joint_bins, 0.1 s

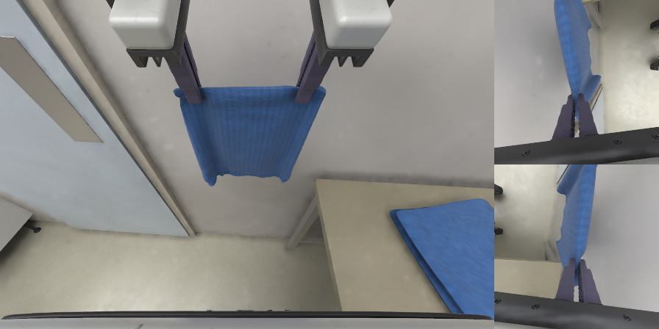R joints 123 31 -88 106 -79 94 -15, 458 -100 1200, 37 0 -93, 93 0 37, 8. L joints 117 30 -81 105 98 -100 -13, 458 95 1199, 37 0 -93, -93 0 -37, 7. Torso joints 405. Base. Head 0 50. Camera 150 0 1369, 64 0 -77, 0 -100 0

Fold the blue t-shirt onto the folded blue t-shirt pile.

127 128 128 127 128 128 127 9 127 128 127 127 127 128 127 10 128 127 128 128 128 128
